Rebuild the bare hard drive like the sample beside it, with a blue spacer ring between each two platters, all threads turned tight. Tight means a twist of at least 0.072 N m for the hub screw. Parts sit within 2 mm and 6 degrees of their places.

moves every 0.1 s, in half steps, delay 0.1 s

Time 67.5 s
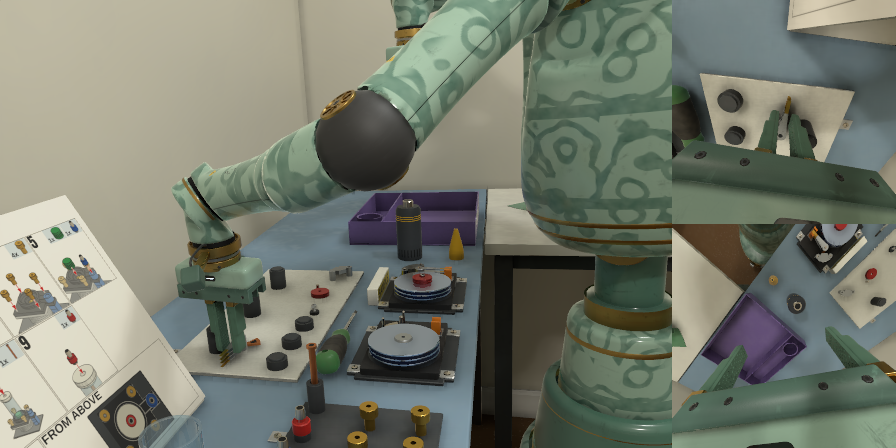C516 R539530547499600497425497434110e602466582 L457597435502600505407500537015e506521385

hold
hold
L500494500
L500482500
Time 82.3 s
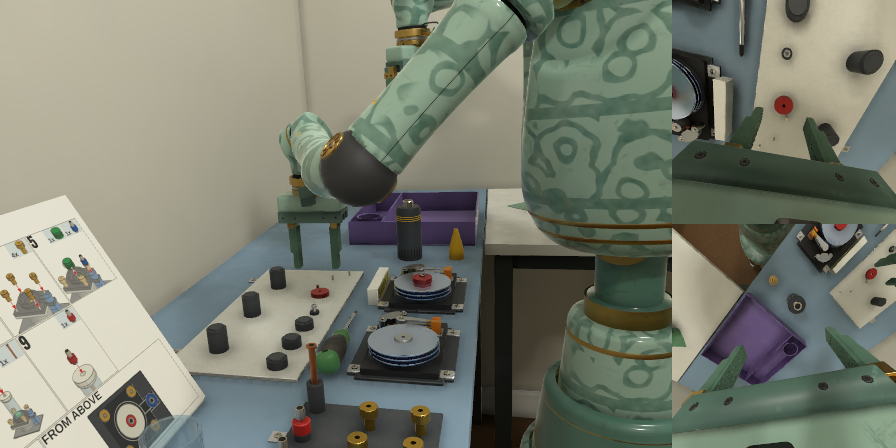C516 R539530547499600497425497434110e602466582 L486588489500600499403500526057e505533420

hold
hold
L502500500
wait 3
L501506498500500500486
L501514498
L500528500
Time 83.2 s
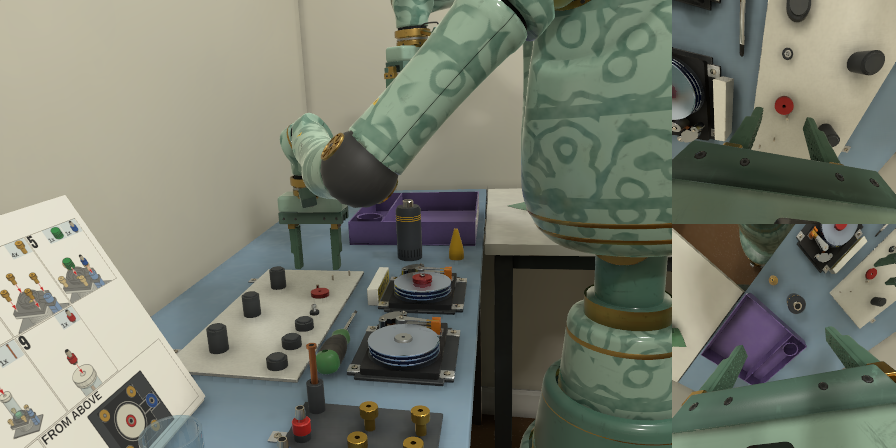C516 R539530547499600497425497434110e602466582 L486589489500600499403500526056e505534420

L500538500
L502544500
L502542500
L500530500
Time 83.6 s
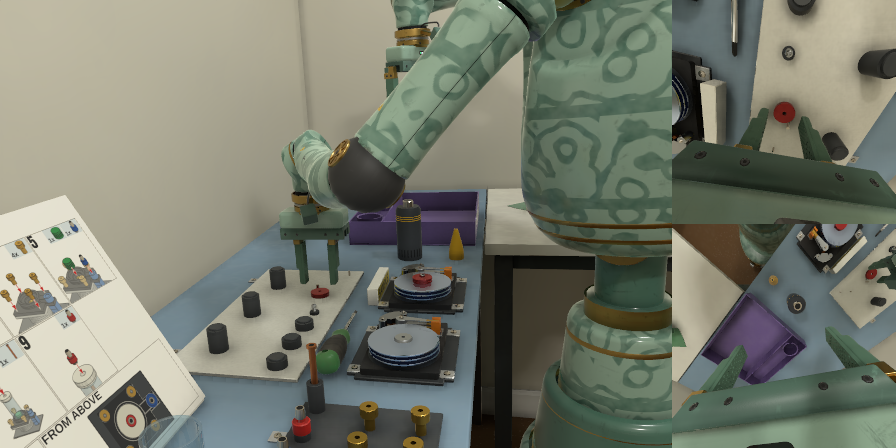C516 R539530547499600497425497434110e602466582 L487596489500600499403500526043e507536421

L500516500
L500508498
hold
hold
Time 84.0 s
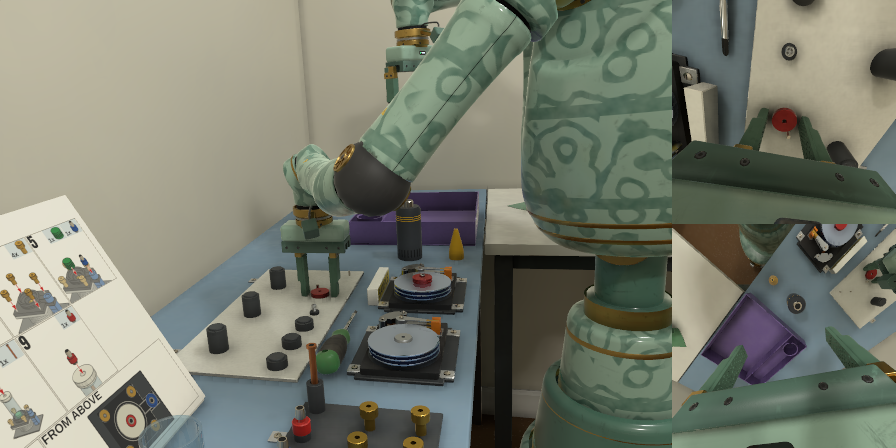C516 R539530547499600497425497434110e602466582 L486601489500600499404500526043e509537421

L500500498500500500479
hold
hold
hold
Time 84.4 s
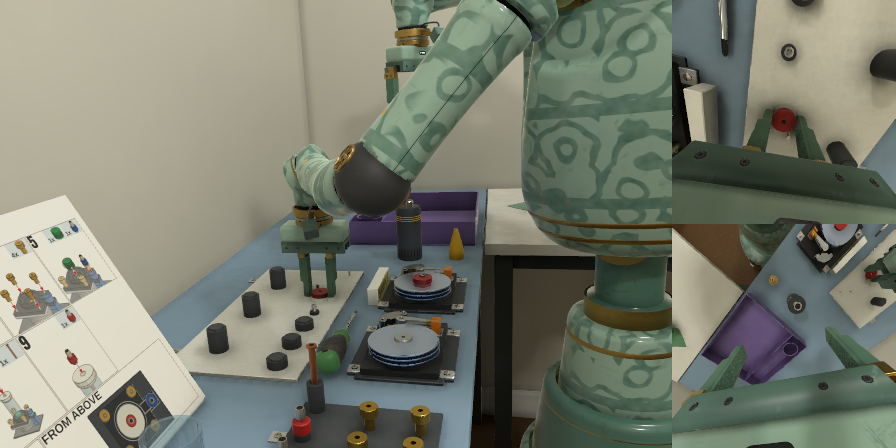C516 R539530547499600497425497434110e602466582 L486601489500600499404500526032e509537421

L502494500
L502482500
L506468490
L515456474
L525456449
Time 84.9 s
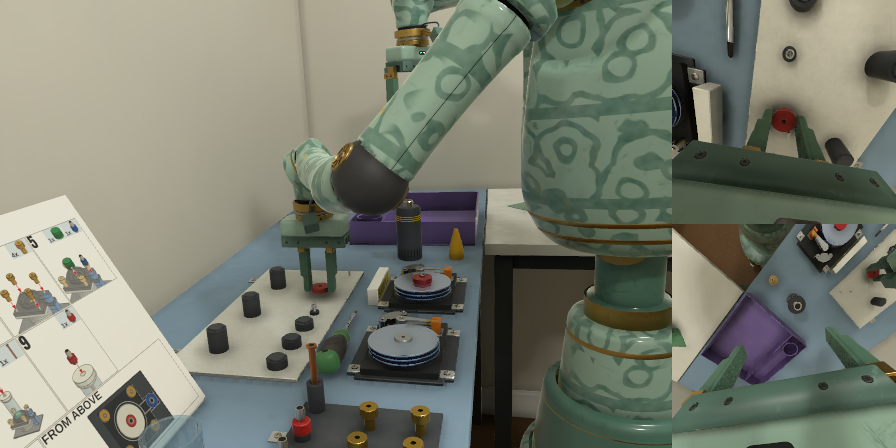C516 R539530547499600497425497434110e602466582 L487597488499600499404500526032e508536419

L535464428
L542474414
L546482407e512478403
L546490405e519474403
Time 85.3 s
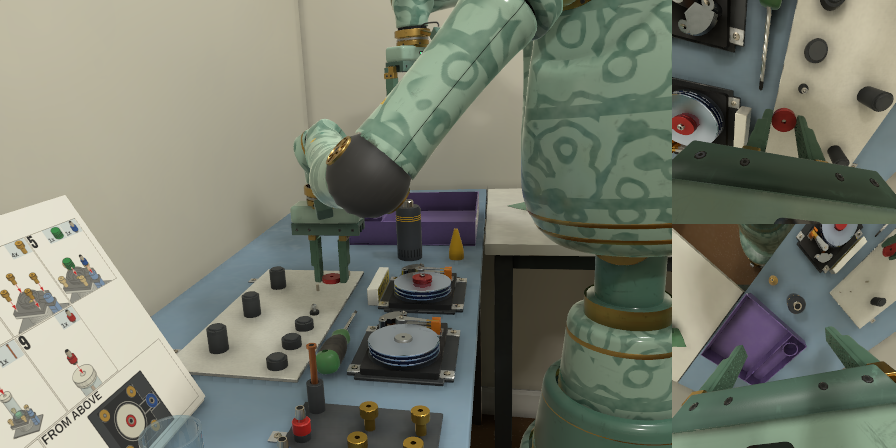C516 R539530547499600497425497434110e602466582 L494589474499600500404499526032e507532403

L548496405
L546498407
L546500407
L546500405
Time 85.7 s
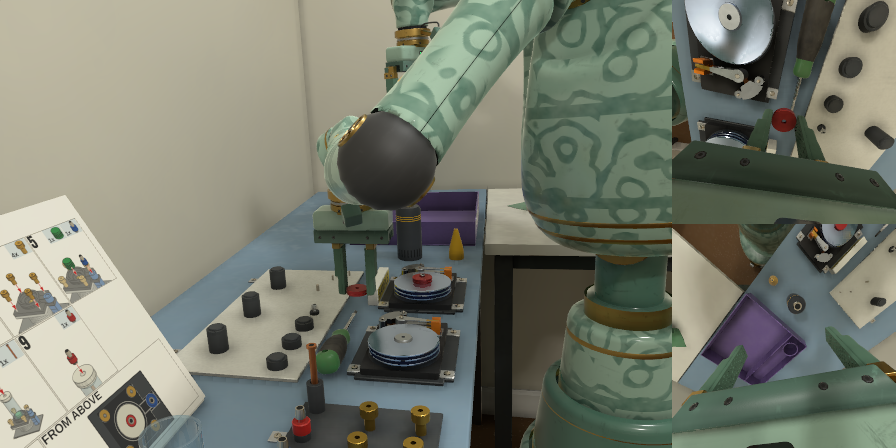C516 R539530547499600497425497434110e602466582 L505588451499600500404500526032e511522378

L546500405
L544504414
L535508430
L526514451
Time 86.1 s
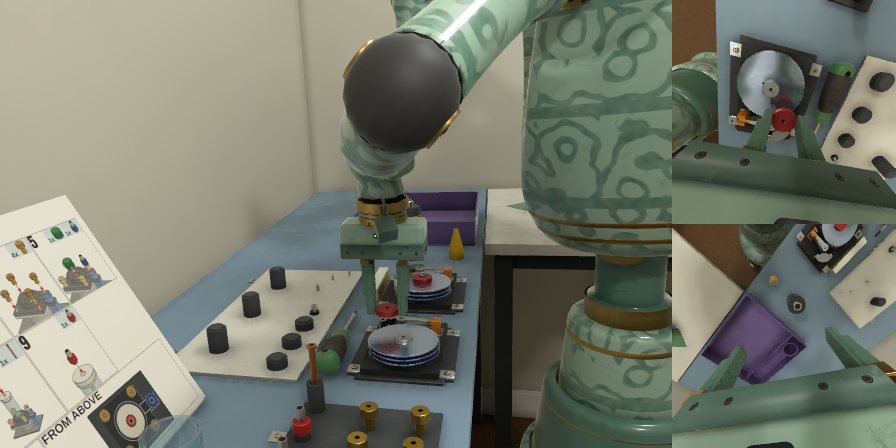C516 R539530547499600497425497434110e602466582 L513588434500600500404500526032e512508366

L513518475
L504516491
L501508498
hold
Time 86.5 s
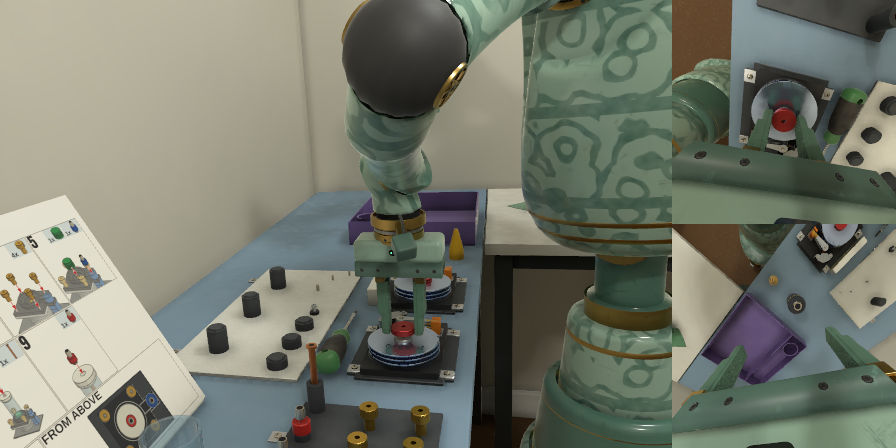C516 R539530547499600497425497434110e602466582 L517591427500600499404500526032e513503363

hold
hold
L500504500
L500508500
L500508500
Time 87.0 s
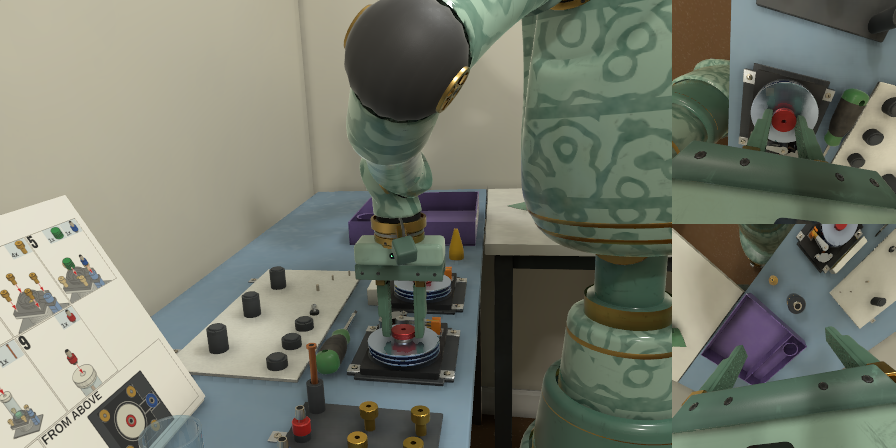C516 R539530547499600497425497434110e602465582 L517592427500600499404500526032e513504363

L500506500
L500504500
hold
hold
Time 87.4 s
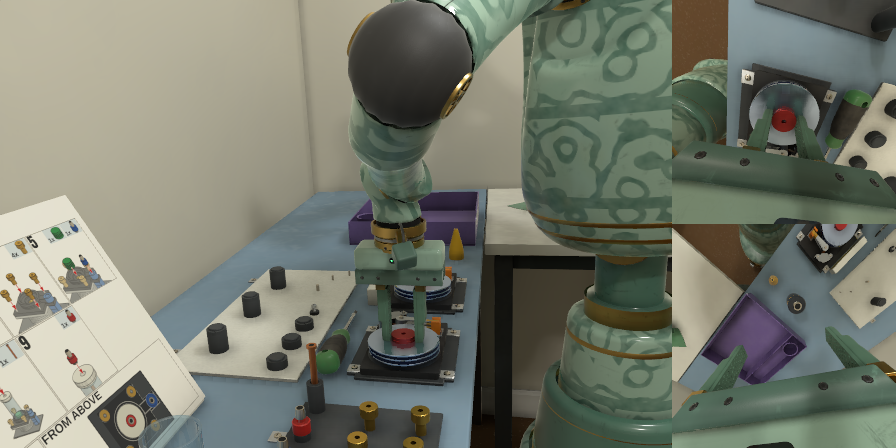C516 R539530547499600497425497434110e602465582 L516594427500600499404500527032e514505364

L500500500500500500511
hold
hold
hold
L500494500
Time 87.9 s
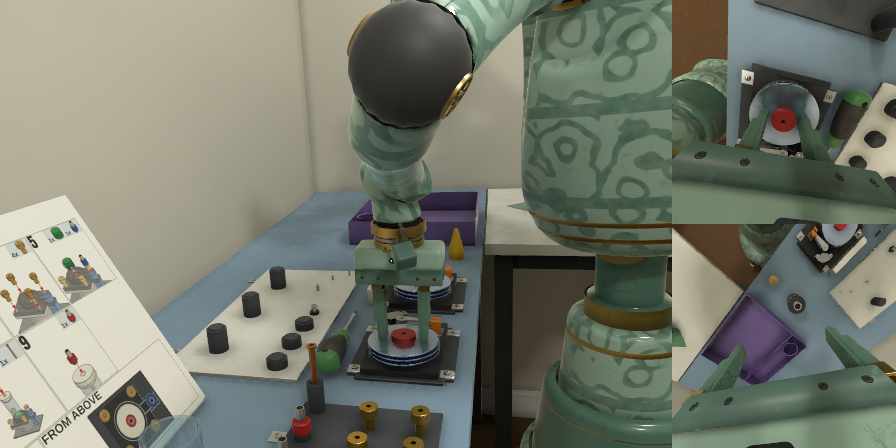C516 R539530547499600497425497434110e602465582 L516594427500600499404500527043e514505364

L500482500
L492474510500492500500
L480474527500478500500
L464480549500462500500
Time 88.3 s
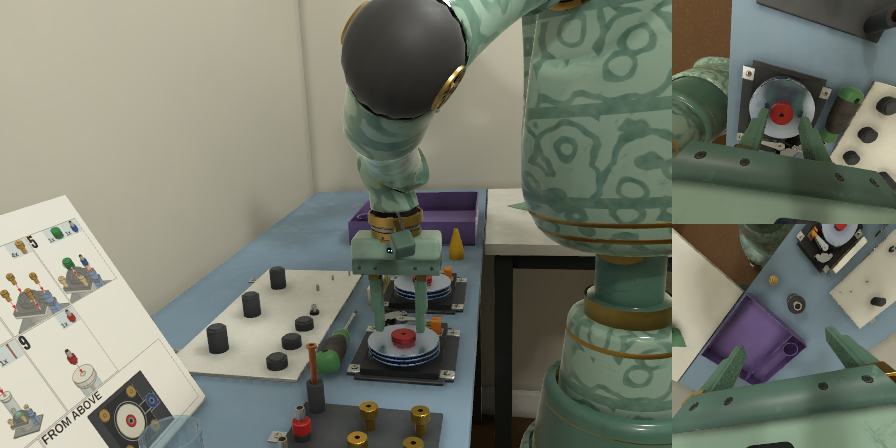C516 R539530547499600497425497434110e602465582 L515590429500600499402500522043e512503364

L450488567500446500500
L440494578500436500500
L439498582500434500500
L439500582500432502500e493572576
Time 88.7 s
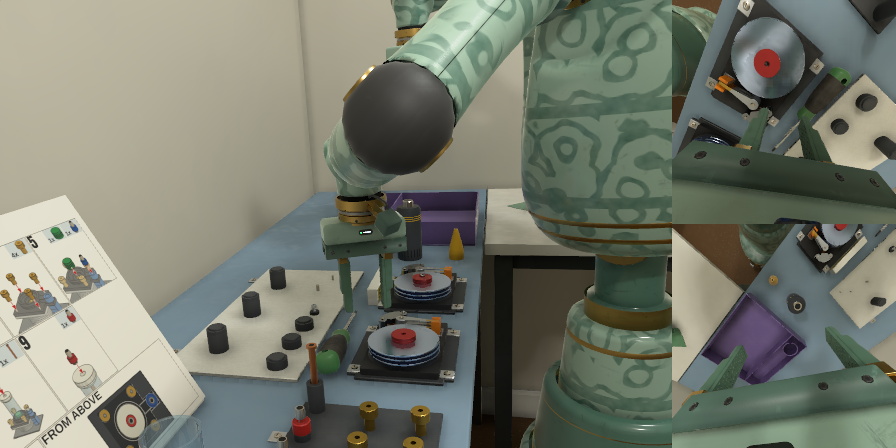C516 R539530547499600497425497434110e602465582 L504588443500600499402500481043e512516372

L439500582500432502500e490560582
L440498580500436502500e486544583
L443498575500440502500e486532579
L454500560502452501500e488522564
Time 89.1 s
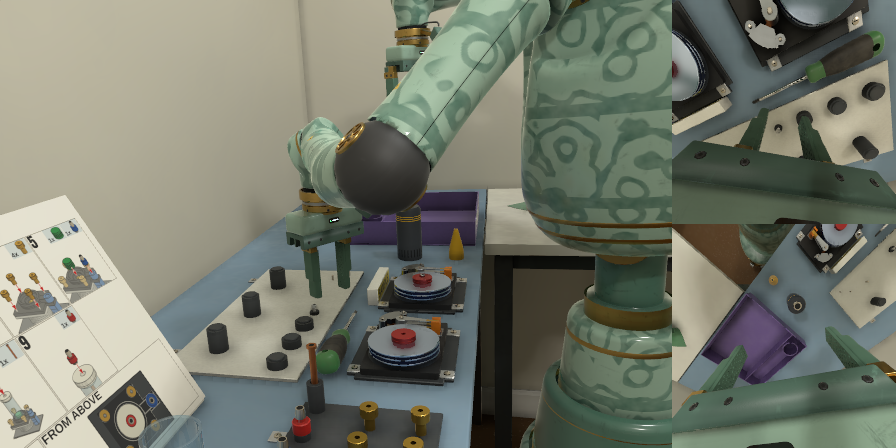C516 R539530547499600497425497434110e602465582 L491588461500600499423499436043e509529390

L470500540502466501500e492514543
L484500518500482502500e497506523
L495498505500494500500
L500498500
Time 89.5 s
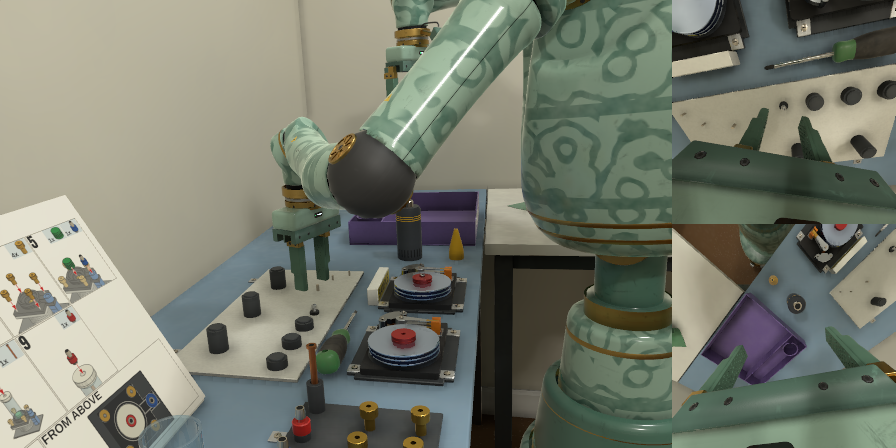C516 R539530547499600497425497434110e602465582 L485588469500600499439499421043e507532401

hold
L500500500
L500504500500500502476
L500512500
L502526500
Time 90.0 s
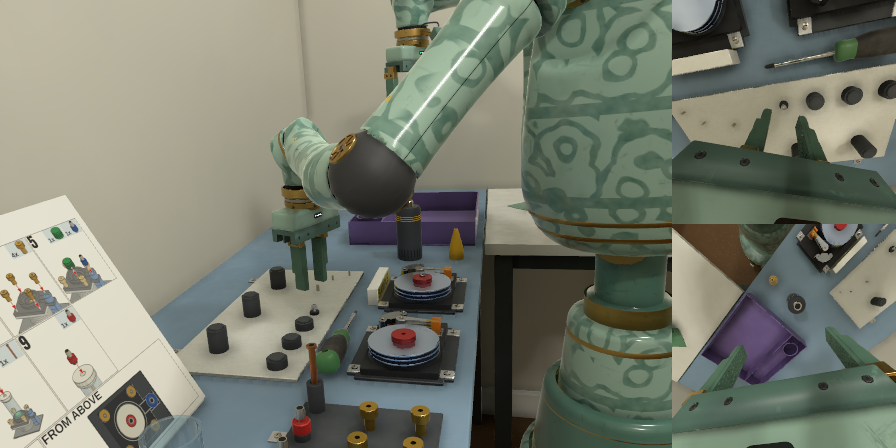C516 R539530547499600497425497434110e602465582 L485589469499600499439499421019e508532401

L502540500
L500540500
L500530500
L500516500
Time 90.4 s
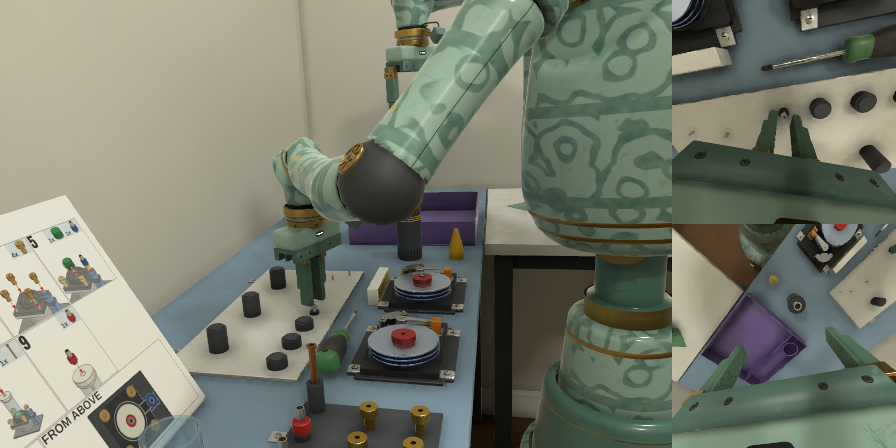C516 R539530547499600497425497434110e602465582 L485597469500600499438499421019e510535402

L500506500
hold
hold
hold
L501498498500500500481
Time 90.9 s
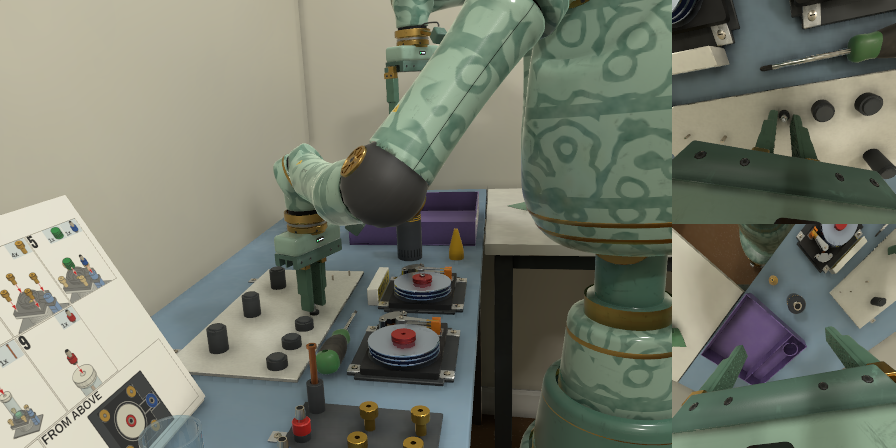C516 R539530547499600497425497434110e602465582 L485598469499600499438499421019e511535402

hold
L500500500
hold
L500494500
L502482500
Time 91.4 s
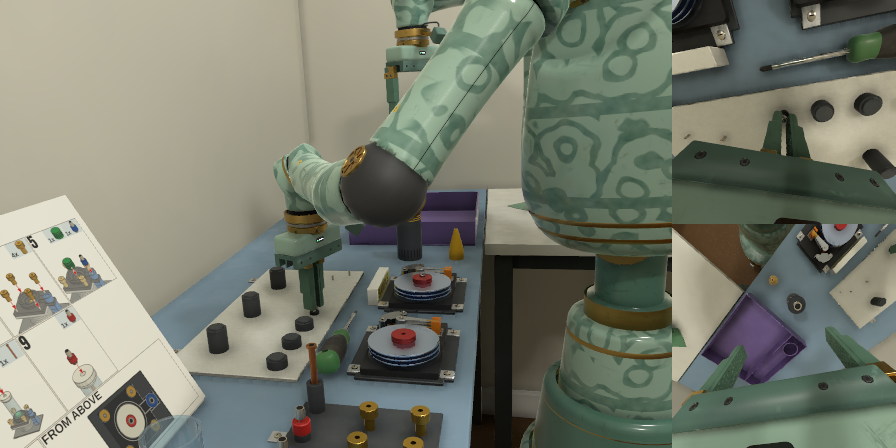C516 R539530547499600497425497434110e602465582 L485598469499600499438499421008e511535402

L506470492500498500500
L514458482500496500500
L529456465500492500500
L544462443500488498500
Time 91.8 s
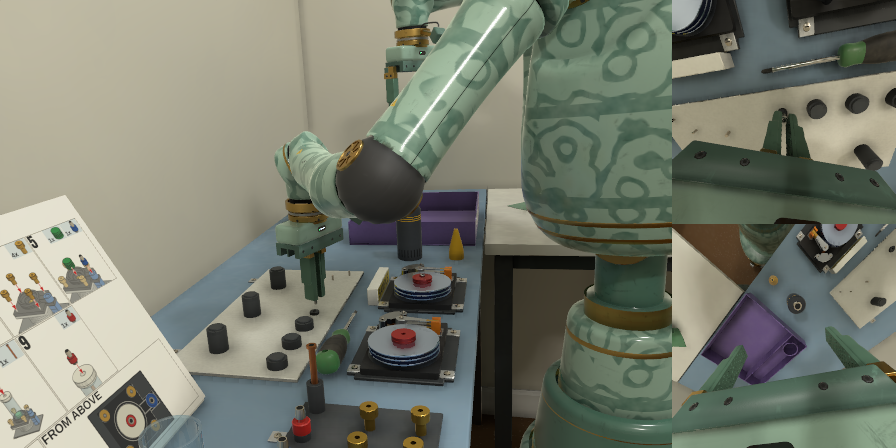C516 R539530547499600497425497434110e602465582 L486592467499600500440499420008e509533399

L555472428500484498500
L558482423500484500500e520464417
L562490420500484498500
L562494422500482498500
